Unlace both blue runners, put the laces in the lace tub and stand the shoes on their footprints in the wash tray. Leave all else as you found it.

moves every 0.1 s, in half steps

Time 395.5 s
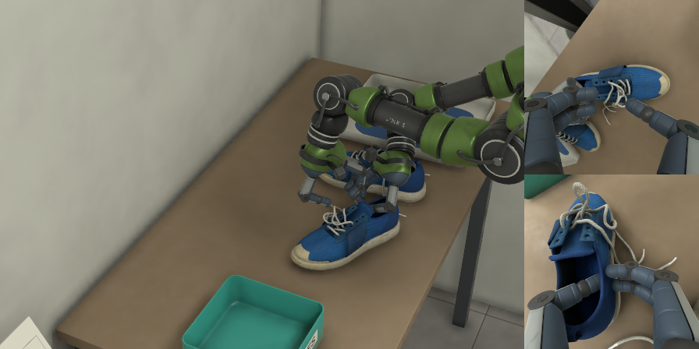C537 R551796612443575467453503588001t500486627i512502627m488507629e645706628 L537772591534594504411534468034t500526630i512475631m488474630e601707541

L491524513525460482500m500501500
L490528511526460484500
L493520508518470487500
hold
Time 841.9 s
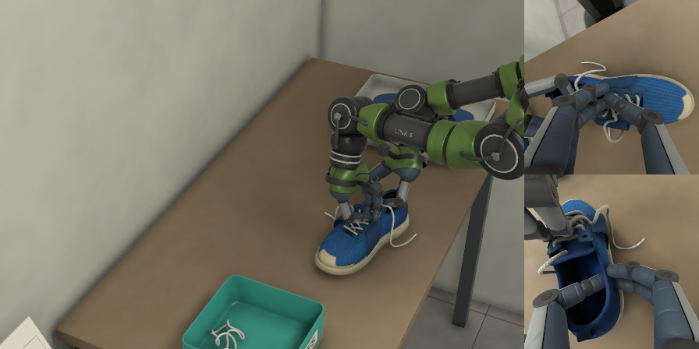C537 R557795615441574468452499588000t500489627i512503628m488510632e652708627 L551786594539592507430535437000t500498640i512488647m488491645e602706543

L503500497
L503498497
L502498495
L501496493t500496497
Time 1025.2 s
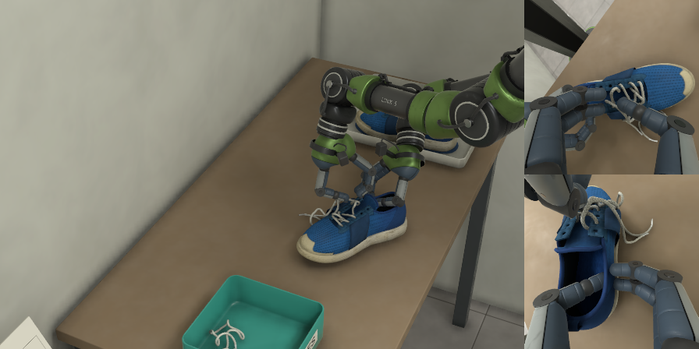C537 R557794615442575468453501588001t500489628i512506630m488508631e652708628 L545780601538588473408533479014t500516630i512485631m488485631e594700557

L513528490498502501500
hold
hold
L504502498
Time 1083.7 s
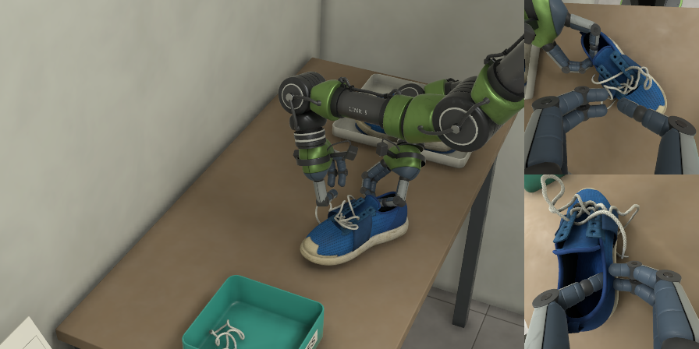C537 R557794615442575468452501588001t500489628i512505630m488508631e652708628 L536773600540589523474535410017t500518628i512483630m488484630e586698552

L495466504503506501500t500509501m500490501
L494468501506514504500i500496500m500497500
L498484496510524507500t500501500
L504500494513534509500
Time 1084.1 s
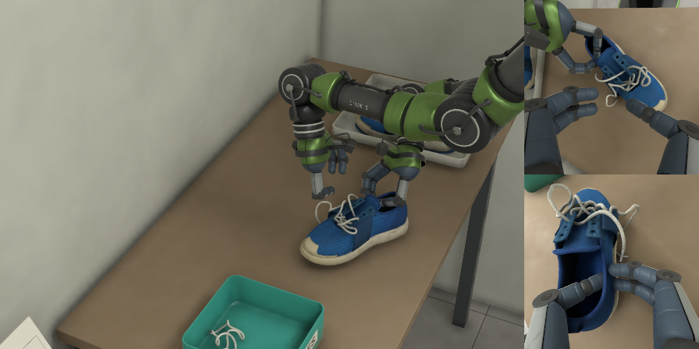C537 R557794615442575468452501588001t500489628i512505630m488508631e652708628 L535768600540589522468536413034t500526629i512476630m488475630e586699551

L510510493516538510500
L512516492516542510500
L512516492517542512500
L512518492517542512500
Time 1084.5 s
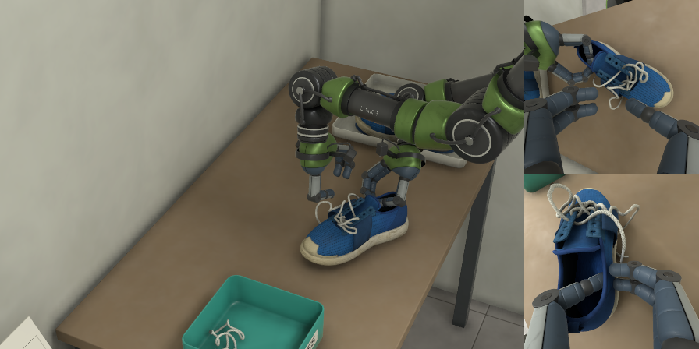C537 R557794615442575468452501588001t500489628i512505630m488508631e652708628 L537770599540589521448541425034t500526629i512475630m488475630e591702548

L512518492518542511500
L512518492518542511500
L512518492518542510500
L510516493516540510500
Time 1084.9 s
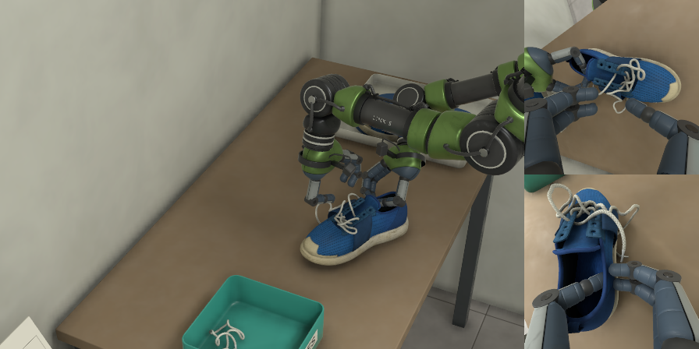C537 R557794615442575468452501588001t500489628i512505630m488508631e652708628 L538773598539590521430544444034t500526629i512475630m488475630e597705544

L506512495510528508500
L505506498507516506500
hold
hold
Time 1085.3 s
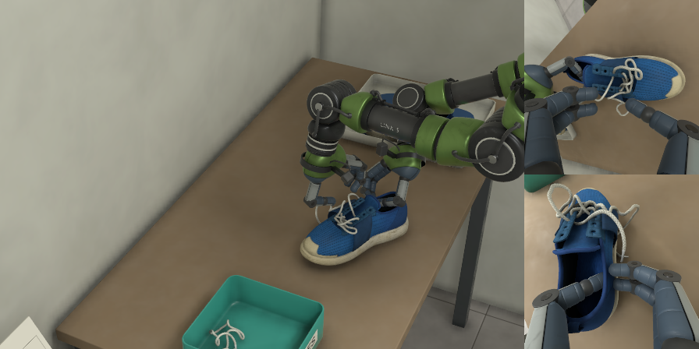C537 R557794615442575468452501588001t500489628i512505630m488508631e652708628 L539775597539590520422544456034t500526629i512475630m488475630e599706542

hold
hold
L505504498494514496500t500495500i500505500m500505500
L509510496488528492500
L510514493482540490500t500495500
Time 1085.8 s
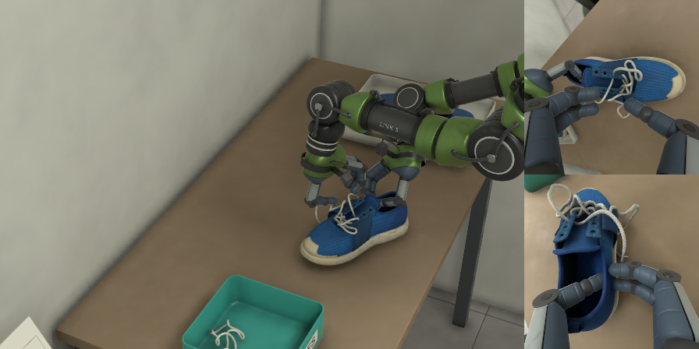C537 R557794615442575468452501588001t500489628i512505630m488508631e652708628 L540775597541590516420544459028t500523629i512478630m488478630e598705543

L510516493480544489500t500495500i500505500m500505500
L512516492480546489500t500495500i500505500m500505500
L513516494480548489500t500499500i500500501m500500501
L515516493480548489500t500495498i500503499m500503499
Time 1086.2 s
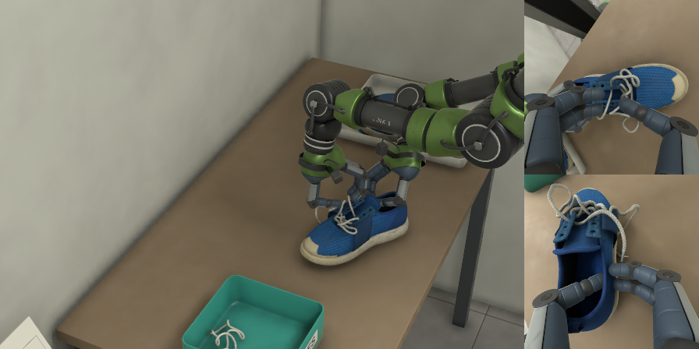C537 R557794615442575468452501588001t500489628i512505630m488508631e652708628 L542778595548588495414545475018t500518629i512483630m488483630e594703548

L515516493480546489500t500499500i500502500m500502500
L515516493480546489500t500495498i500504498m500504498
L516516491482544490500t500492496i500507497m500507497
L516520491485538491500t500501501i500500501m500500501
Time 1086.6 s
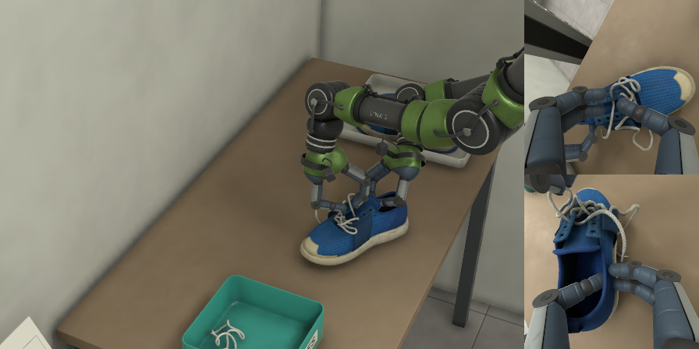C537 R557794615442575468452501588001t500489628i512505630m488508631e652708628 L544781594549583473413549492011t500514627i512486629m488486629e592700553

L518526487489528494500
L519530485m500497502
L521532484497508499500
L518526487i500499500
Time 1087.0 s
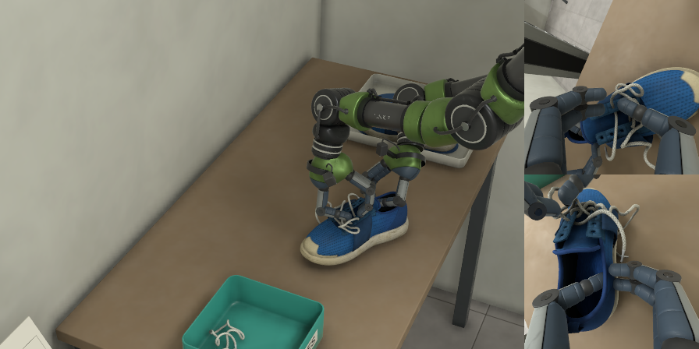C537 R557794615442575468452501588001t500489628i512505630m488508631e652708628 L547785591547580463414551501015t500516629i512485631m488485631e592700555

hold
hold
hold
hold
